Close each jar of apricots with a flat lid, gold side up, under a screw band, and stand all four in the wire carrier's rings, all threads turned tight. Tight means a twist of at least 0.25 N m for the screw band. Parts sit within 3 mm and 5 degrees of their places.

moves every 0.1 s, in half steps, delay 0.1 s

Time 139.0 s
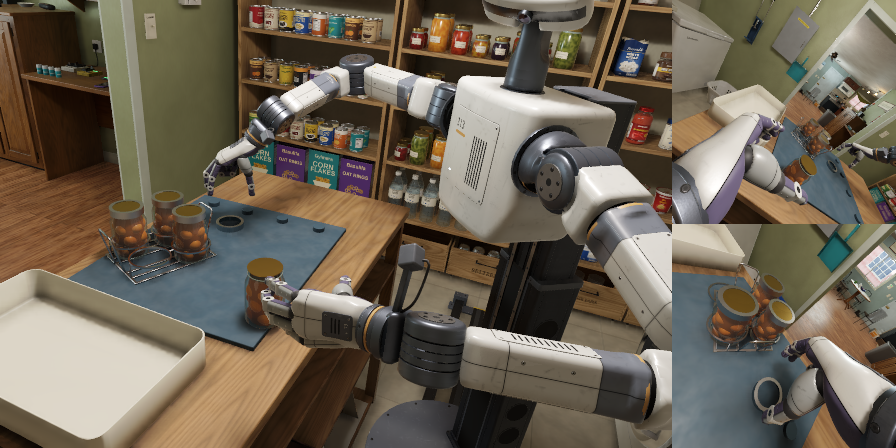C527 R440629533498600499401498488087t515496625i524598626m506598626r490540566l479539559e518562598 L495603396478526594597500523096t515509624i521398625m504398626r487397622l473401605e611592342

R489580528e490516493
R495562509
R500536500
hold
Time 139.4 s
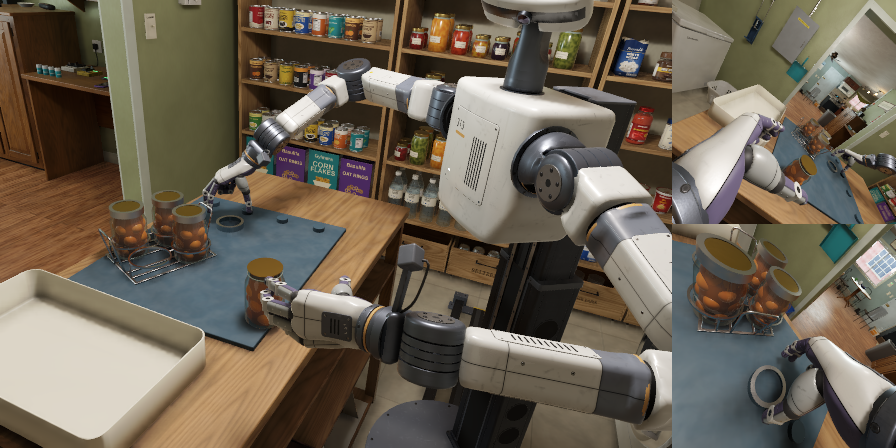C527 R438644538498600500401498489087t515496625i524597626m506598626r490540566l479539559e517565598 L495603396478526594597500523096t515509624i521398625m504398626r487397622l473401605e611592342

hold
hold
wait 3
R500516500
R500532500
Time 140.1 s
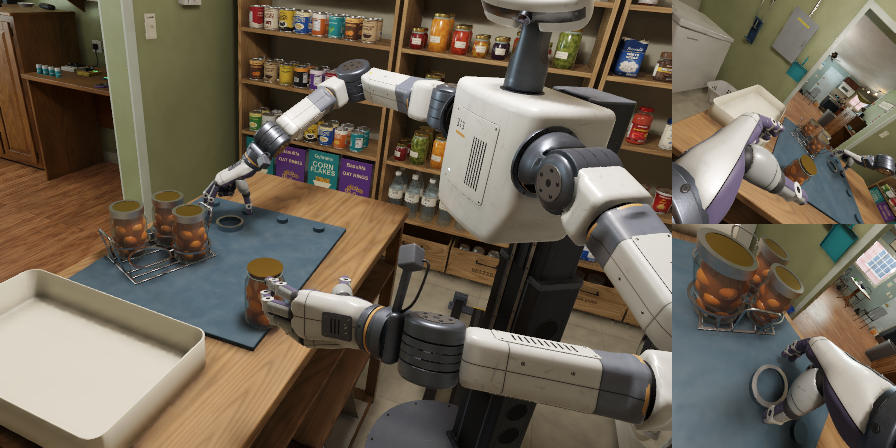C527 R438645538498600500401498489087t515496625i524597626m506598626r490540566l479539559e517566598 L495603396478526594597500523096t515509624i521398625m504398626r487397622l473401605e611592342

R500540500
R500536500502500501500
R502524499
hold
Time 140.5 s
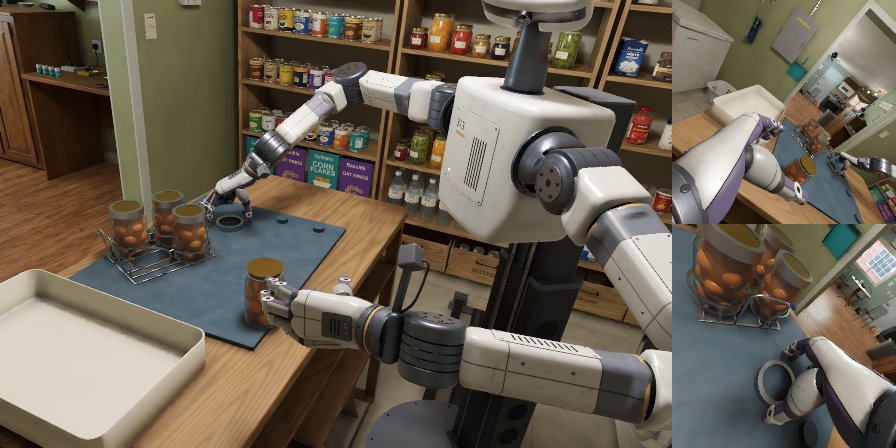C527 R438652538498600500401498489087t515496625i524597626m506598626r490540566l479539559e515568596 L495603396478526594597500523096t515509624i521398625m504398626r487397622l473401605e611592342

R500500500
Rt500504500i500495500m500495500
Rt500510500i500489500m500489500
Rt500510500m500489500
